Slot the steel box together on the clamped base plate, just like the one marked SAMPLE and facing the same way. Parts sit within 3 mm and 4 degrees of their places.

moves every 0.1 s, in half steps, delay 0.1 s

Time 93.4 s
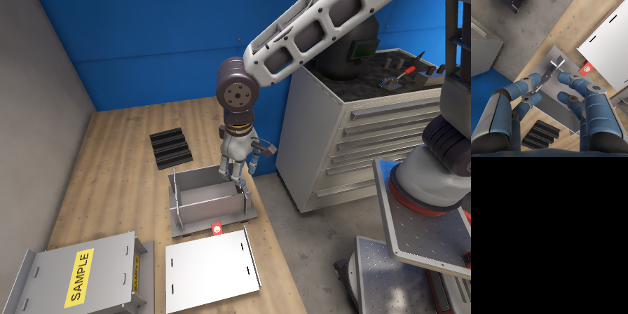C545 R503610347505600502447505415026t518479647i518521647m482521647r482479647e577494345

R507500460504432497500
R506500458504432497500
R505500460504432497500
R505500460506432499500
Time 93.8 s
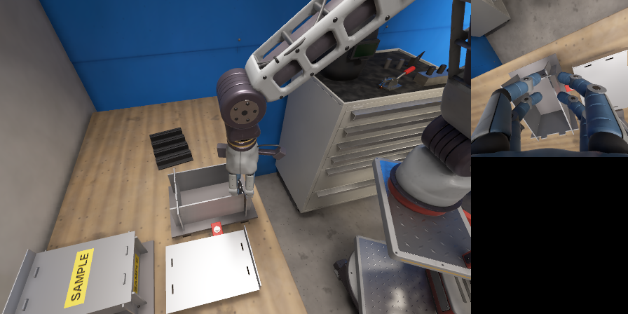C545 R504610337504600508498508400026t518479647i518521647m482521647r482479647e578494339

R505500460506432499500
R507500460504432499500
R507502462504432499500
R507500460504432501500
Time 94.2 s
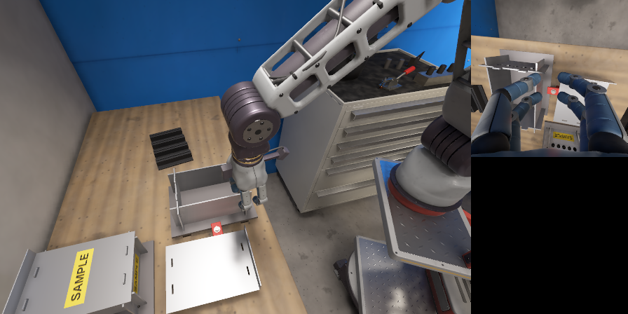C545 R505610331501599513539511409026t518479647i518521647m482521647r482479647e580493336

R507500460504432501500
R507498460503432504500
R507500460503432504500
R508502458505432503500
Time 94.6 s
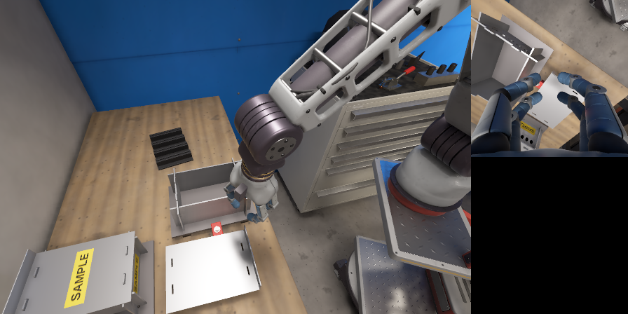C545 R506610323493599514577515438026t518479647i518521647m482521647r482479647e583492332

R508506458503432504500
R508510458503432504500
R507520460501432504500
R507530462501434504500
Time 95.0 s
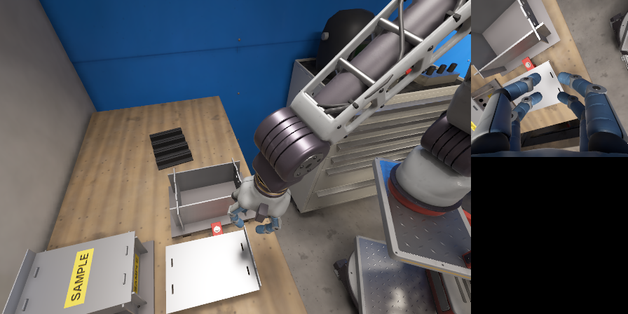C545 R507611314484598511596518481026t518479647i518521647m482521647r482479647e587490330

R506550468501446504500
R505566473501462504500
R501570486500480502500
R501560494
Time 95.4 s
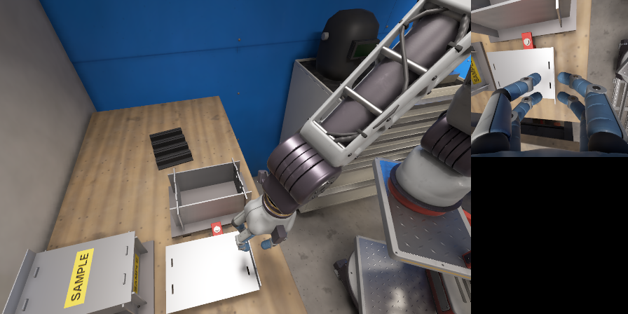C545 R508620307478597505596520518026t518479647i518521647m482521647r482479647e584492327

R500538500
hold
hold
R500500500
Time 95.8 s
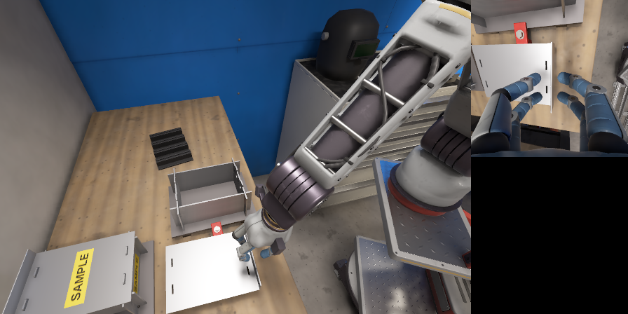C545 R508628306478597504595521521026t518479647i518521647m482521647r482479647e579496325

hold
R500508500t500503500i500496500m500496500r500504500
R500524498498500500500t500505500i500494500m500495500r500506500
R500536498m500495500
R500538500t500505500i500494500m500495500r500506500
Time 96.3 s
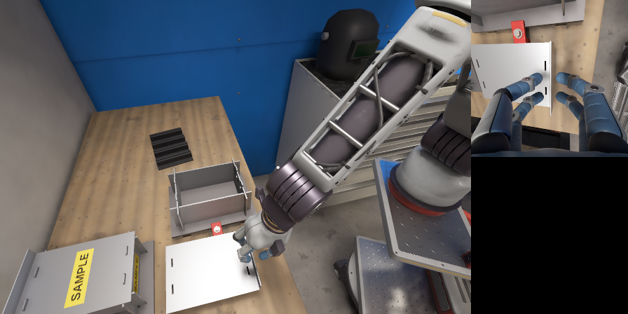C545 R508631306478597504595521521018t518483647i518517647m482518647r482483647e578497324

R500532500t500505500i500494500m500495500r500506500
R500526500t500505500i500494500m500495500r500506500
R500514500t500505500i500494500m500495500r500506500
R500506500t500505500i500494500m500495500r500506500
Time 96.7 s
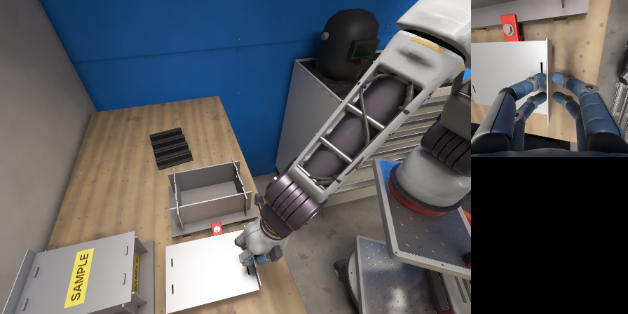C545 R508637306478597504595521521006t518489647i518511647m482512647r482489647e574500323

Rt500505500i500494500m500495500r500504500
Rt500499500m500495500r500501499
Rt500506497i500491495m500492496r500510495
R500502500t500518491i500475485m500477487r500527485
Rt500528483i500463473m500466475r500540472
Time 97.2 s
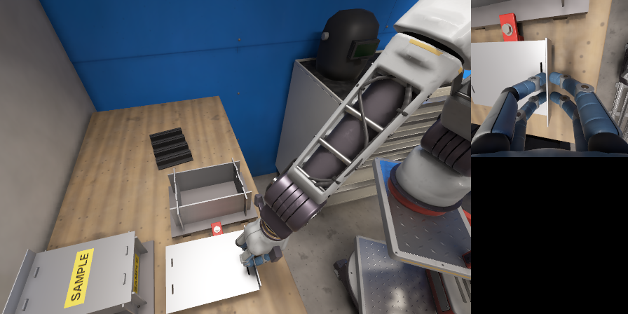C545 R508638306478597504595521521000t518490647i518507648m482507647r482491647e573500323

Rt500530480i500460469m500463472r500543468
Rt500529481
Rm500464473r500541469
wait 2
R496470499
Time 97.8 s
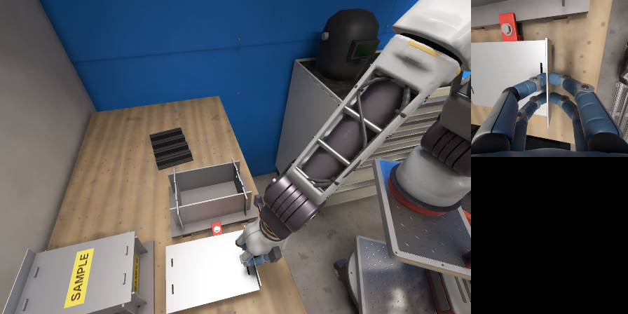C545 R508638306478597504596521521000t518493646i518505646m482505645r482493646e573500323

R491438498498498500500
R485408497498496500500
R483394497
R489380498
